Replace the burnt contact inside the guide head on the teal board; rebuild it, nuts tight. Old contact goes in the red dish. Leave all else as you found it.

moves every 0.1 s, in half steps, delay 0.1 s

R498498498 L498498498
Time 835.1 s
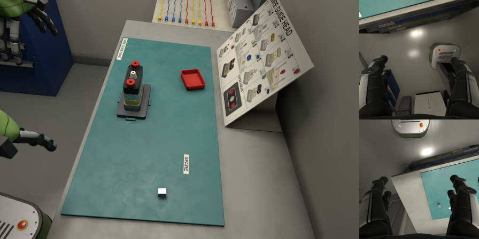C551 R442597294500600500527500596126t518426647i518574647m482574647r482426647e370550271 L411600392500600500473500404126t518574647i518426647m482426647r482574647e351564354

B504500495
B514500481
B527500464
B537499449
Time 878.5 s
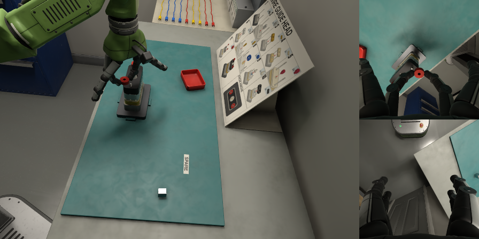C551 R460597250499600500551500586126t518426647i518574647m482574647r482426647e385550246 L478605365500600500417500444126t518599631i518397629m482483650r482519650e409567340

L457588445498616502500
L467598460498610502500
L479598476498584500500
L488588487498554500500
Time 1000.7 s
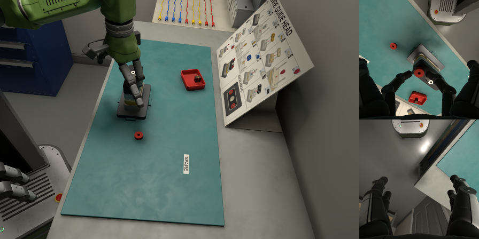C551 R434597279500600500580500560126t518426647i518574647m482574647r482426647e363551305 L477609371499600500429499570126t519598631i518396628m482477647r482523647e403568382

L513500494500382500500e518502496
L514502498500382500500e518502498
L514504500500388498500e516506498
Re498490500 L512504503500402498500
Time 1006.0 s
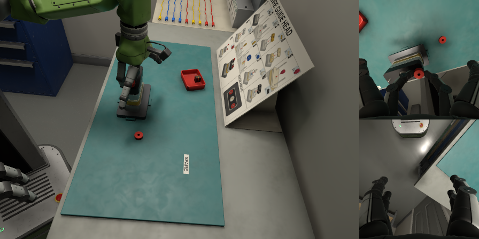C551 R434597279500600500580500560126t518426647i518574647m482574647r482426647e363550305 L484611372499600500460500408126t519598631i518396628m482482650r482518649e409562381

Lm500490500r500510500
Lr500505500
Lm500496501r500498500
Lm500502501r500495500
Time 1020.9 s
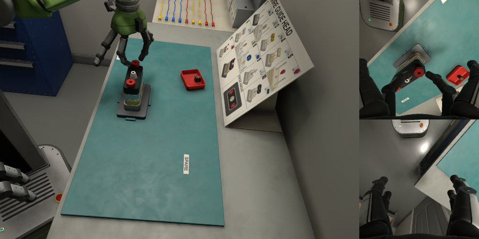C551 R434597279500600500580500559126t518426647i518574647m482574647r482426647e363551305 L477608398500600500560500580126t519598631i518396628m482478647r482522646e404567386

L494498483500380500500e496498496
L498498482500380500500e502498498
L502498484500380500500e508500497
L506498485500380500500e512502499
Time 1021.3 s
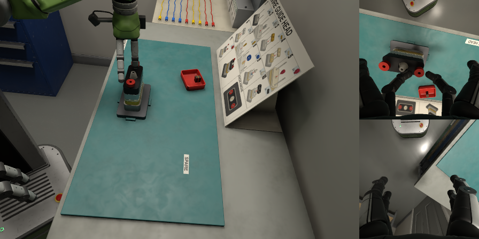C551 R434597279500600500580500559126t518426647i518574647m482574647r482426647e363551305 L476608394500600500477500597126t519598631i518396628m482478647r482522646e403567385

L509500487500380500500e514500498
L511500491500380500500e516498500
L513498492500380500500e518500500
L516500496500380498500e518500500
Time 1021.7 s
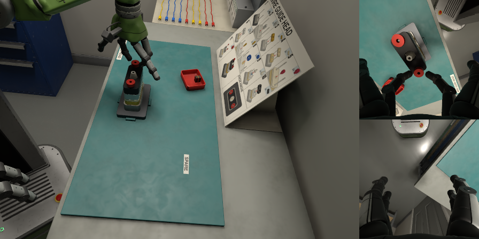C551 R434597279500600500580500560126t518426647i518574647m482574647r482426647e363551305 L479608391499600500410499544126t519598631i518396628m482478647r482522646e405567385

L516502500500382498500e516502502
L513504505500388498500
L509504507500402500500
L505502505500440500500
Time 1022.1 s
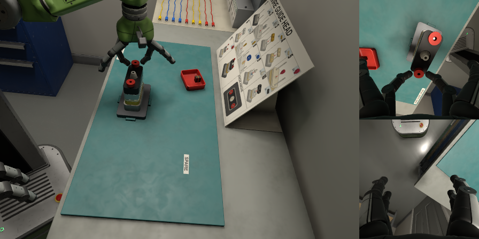C551 R434597279500600500580500560126t518426647i518574647m482574647r482426647e363551305 L482609391499600500408499461126t519598631i518396628m482478647r482522646e409568385

L500500504500478498500
hold
hold
Lm500509500r500491500
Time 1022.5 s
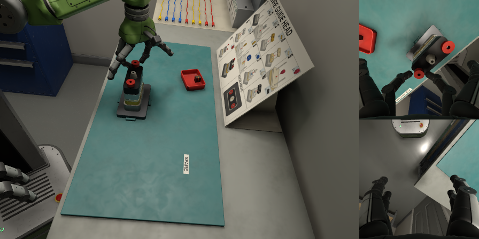C551 R434597279500600500580500560126t518426647i518574647m482574647r482426647e363551305 L483610392500600500422499438126t519598631i518396628m482478647r482522646e410570385

Lm500511500r500490500
Lr500491500
Lm500512498r500489499
Lm500514497r500488499
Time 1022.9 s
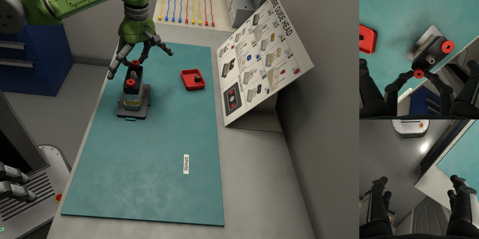C551 R434597279500600500580500560126t518426647i518574647m482574647r482426647e363551305 L483610392500600500421500438126t519598631i518396628m482482648r482518648e410570385

hold
Lr500487497
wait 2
L492502497500540500500
L485502494500582500500
L481502494500608500500
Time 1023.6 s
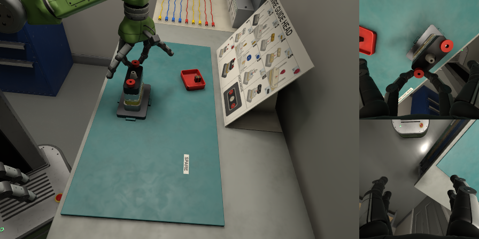C551 R434597279500600500580500560126t518426647i518574647m482574647r482426647e363551305 L483609392500600500416500446126t519598631i518396628m482483649r482518650e410570385

L479502496498618500500
L478502501498622500500
L478502505500622500500
L479502509500622500500
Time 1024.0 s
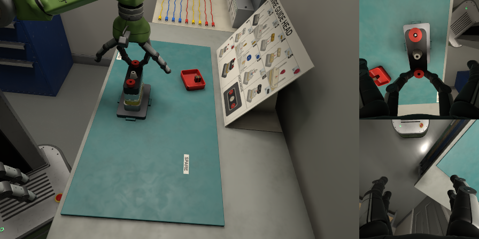C551 R434597279500600500580500560126t518426647i518574647m482574647r482426647e363551305 L480609391500600500403500525126t519598631i518396628m482483649r482518650e405566385

L481502510498622500500
L485502514498620500500e490492501
L488502516500620500500e496500502
L492502517500622500500e500504502
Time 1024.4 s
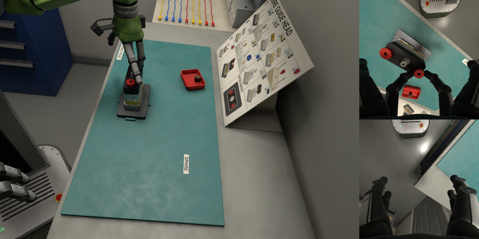C551 R434597279500600500580500560126t518426647i518574647m482574647r482426647e363551305 L477609393500600499458500591126t519598631i518396628m482483649r482518650e402563385

L496502519500622502500e506502503
L500502518500622502500e508502503
L504502516500622500500e510498503
L506502515500622500500e513500505
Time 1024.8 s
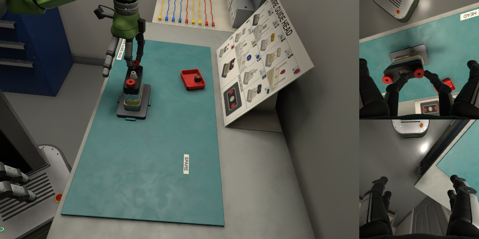C551 R434597279500600500580500559126t518426647i518574647m482574647r482426647e363551305 L477609397500600500543500590126t519598631i518396628m482483649r482518650e402564386

L509502511500622500500e515496504
L513502509500622500500e517496504
L515502504500622500500e519496504
L514502500500622500500e516498502
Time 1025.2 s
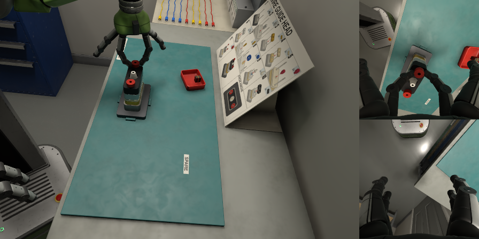C551 R434597279500600500580500560126t518426647i518574647m482574647r482426647e363551305 L479609399499600499597501524126t519598631i518396628m482483649r482518650e405563386

L514502496500620500500e516498500
L513502492500620498500e514498500
L511502489500622498500e510500499
L509502487500622498500e510500497
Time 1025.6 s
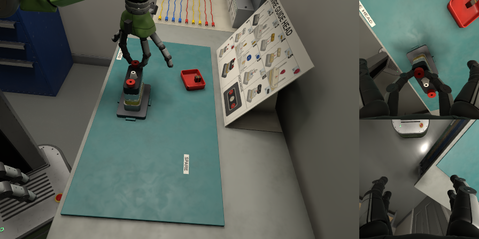C551 R434597279500600500580500560126t518426647i518574647m482574647r482426647e363551305 L483610399499600500581500441126t519598631i518396628m482483649r482518650e409562387

L504502483500620500500e506502497
L502502484500614500500e504500496
L498502484500600500500e500502496
L497502490500562500500
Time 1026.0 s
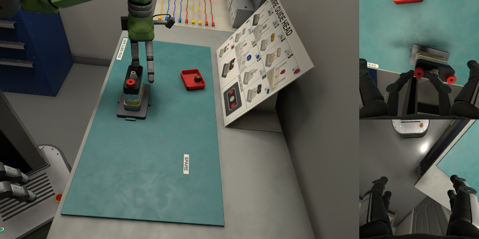C551 R434597279500600500580500560126t518426647i518574647m482574647r482426647e363551305 L485610396499600500508500400126t519598631i518396628m482483649r482518650e410561386

L496502496
hold
hold
Lm500496500r500505500
Lm500493500r500508500
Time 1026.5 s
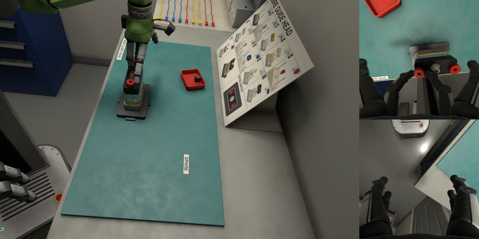C551 R434597279500600500580500560126t518426647i518574647m482574647r482426647e363551305 L485610394499600500481500402126t519598631i518396628m482483649r482518650e410561386

Lm500491500r500510500
Lm500494500r500504500
Lm500500498r500499498
Lr500497498
